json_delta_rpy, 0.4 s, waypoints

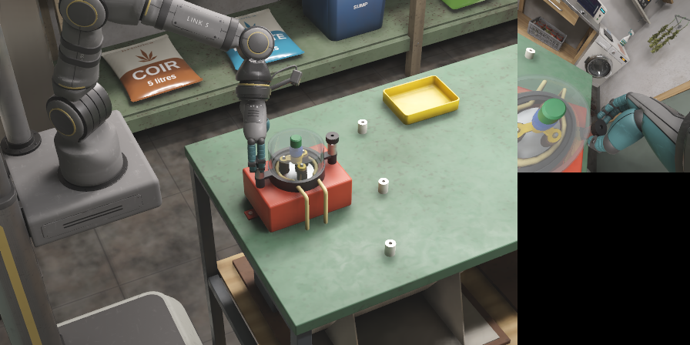R 327 -288 134, 0 0 -100, -52 -85 0, 31, tips 13 18 105, 20 61 105, 5 61 105. Base. Camera -146 -1448 1173, 28 70 -65, 91 -41 -5

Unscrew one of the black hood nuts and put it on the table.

{"arm": {"position": {"x": -0.4, "y": 0.3, "z": -0.7}, "grip": 0.24, "thumb": {"thumb_x": 0.0, "thumb_y": 6.0, "thumb_z": 0.0}, "index": {"index_x": 0.0, "index_y": -4.2, "index_z": 0.0}, "middle": {"middle_x": 0.0, "middle_y": -6.5, "middle_z": 0.0}}, "base": {"forward": 0.0, "left": -0.1, "turn_left": 0.0}}
